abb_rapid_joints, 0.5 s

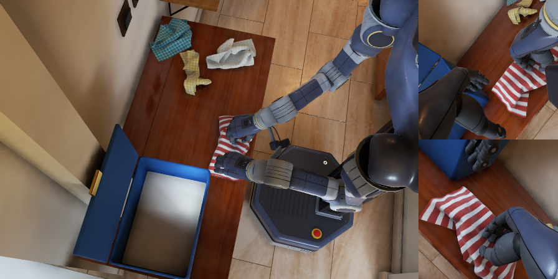R joints 4 9 -56 102 -15 -78 39, 383 45 40, -1 0 -100, 97 25 -1, 13, tips 15 33 124, 21 61 125, 4 61 125, -13 61 121, -28 63 109. L joints 39 -6 -32 129 13 -90 -25, 374 177 118, 0 0 -100, -94 35 0, 88, tips 15 4 125, 21 -99 125, 4 -98 126, -13 -99 121, -28 -99 105. Torso joints 620. Base. Camera 402 538 1233, 7 -37 -93, -97 -23 2
T_ROB_R: MoveAbsJ [3.7,9.2,-56.1,101.9,-14.9,-78.0,38.7], vmax, fine, tool0;
T_ROB_R: g_MoveTo 12.7;
T_ROB_R: Set_thumb [14.7,33.0,124.3];
T_ROB_R: Set_index [21.0,60.9,125.4];
T_ROB_R: Set_middle [3.7,60.7,125.1];
T_ROB_R: Set_ring [-12.7,61.5,121.3];
T_ROB_R: Set_little [-27.6,63.2,108.7];
T_ROB_L: MoveAbsJ [39.0,-5.9,-31.7,128.6,13.5,-90.3,-24.6], vmax, fine, tool0;
T_ROB_L: g_MoveTo 88.0;
T_ROB_L: Set_thumb [15.0,4.4,124.6];
T_ROB_L: Set_index [21.1,-98.7,125.0];
T_ROB_L: Set_middle [3.7,-98.4,125.5];
T_ROB_L: Set_ring [-12.6,-99.0,121.3];
T_ROB_L: Set_little [-27.9,-98.5,105.4];
Set_torso [619.7];
Set_base [0.0,0.0,0.0];

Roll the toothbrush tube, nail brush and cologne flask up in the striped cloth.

T_ROB_R: MoveAbsJ [3.3,11.0,-55.7,100.6,-13.9,-78.0,38.8], vmax, fine, tool0;
T_ROB_R: g_MoveTo 13.5;
T_ROB_R: Set_thumb [14.5,32.9,124.8];
T_ROB_R: Set_index [21.1,61.1,125.5];
T_ROB_R: Set_middle [4.3,61.6,126.0];
T_ROB_R: Set_ring [-12.8,62.0,121.9];
T_ROB_R: Set_little [-27.6,63.0,108.7];
T_ROB_L: g_MoveTo 88.1;
T_ROB_L: Set_thumb [14.9,4.9,124.2];
T_ROB_L: Set_index [21.0,-98.7,125.4];
T_ROB_L: Set_middle [3.7,-98.7,125.2];
T_ROB_L: Set_ring [-12.5,-98.4,121.6];
T_ROB_L: Set_little [-27.8,-98.5,105.5];
Set_base [-0.1,0.0,0.0];
